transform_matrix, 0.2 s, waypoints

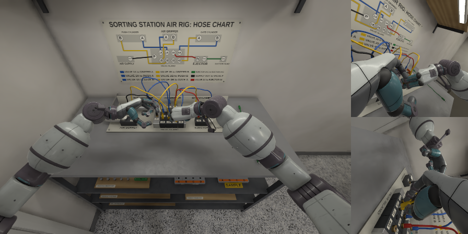R 655 -4 123, 60 21 -77, -14 98 16, 0, tips 21 46 153, 34 71 155, 8 58 151. L 580 100 200, -28 -85 -45, -90 40 -18, 35, tips 23 -20 140, 23 -96 141, 9 -54 93. Base. Head 0 45. Camera 116 0 666, 71 0 -71, 0 -100 0
right matrix: -0.790 -0.140 0.597 0.655 -0.011 0.977 0.215 -0.004 -0.613 0.163 -0.773 0.123; gripper: 0.000; thumb: 0.021 0.046 0.153; index: 0.034 0.071 0.155; middle: 0.008 0.058 0.151
left matrix: -0.328 -0.901 -0.284 0.580 -0.351 0.395 -0.849 0.100 0.877 -0.178 -0.446 0.200; gripper: 0.035; thumb: 0.023 -0.020 0.140; index: 0.023 -0.096 0.141; middle: 0.009 -0.054 0.093
base: 0.000 0.000 0.000
head: -0.001 0.785

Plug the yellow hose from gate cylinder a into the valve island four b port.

right matrix: -0.811 0.024 0.585 0.654 0.136 0.979 0.149 -0.009 -0.569 0.200 -0.797 0.127; thumb: 0.029 0.066 0.146; index: 0.030 0.052 0.147; middle: 0.008 0.057 0.149
left matrix: -0.361 -0.899 -0.248 0.560 -0.498 0.411 -0.764 0.103 0.788 -0.152 -0.596 0.179; thumb: 0.022 -0.020 0.140; index: 0.023 -0.097 0.141; middle: 0.009 -0.054 0.092
